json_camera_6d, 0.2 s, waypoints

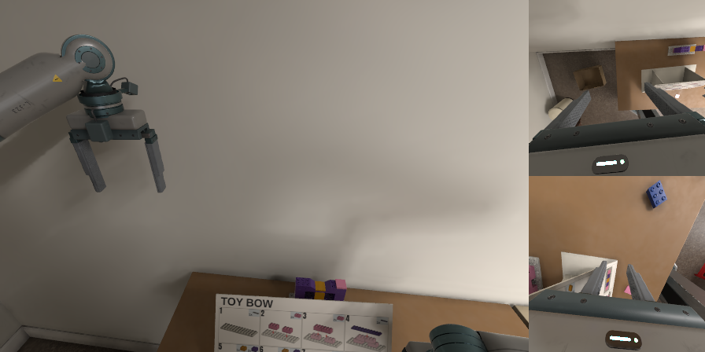R 307 507 513, -2 86 51, -6 51 -86, 48. L -303 21 542, 0 87 50, 100 1 -2, 128. Base. Camera 1569, 0 -87 -50
{"right": {"position": [0.307, 0.507, 0.513], "rotation": [0.998, 0.046, -0.041, -0.059, 0.508, -0.859], "gripper": 0.048}, "left": {"position": [-0.303, 0.021, 0.542], "rotation": [0.017, -0.499, 0.866, 1.000, 0.008, -0.015], "gripper": 0.128}, "base": [0.000, 0.000, 0.000]}

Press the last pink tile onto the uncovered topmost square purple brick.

{"right": {"position": [0.238, 0.556, 0.506], "rotation": [0.996, 0.051, -0.068, -0.085, 0.499, -0.862], "gripper": 0.048}, "left": {"position": [-0.303, 0.021, 0.543], "rotation": [0.017, -0.499, 0.866, 1.000, 0.007, -0.015], "gripper": 0.128}, "base": [0.000, 0.000, -0.001]}
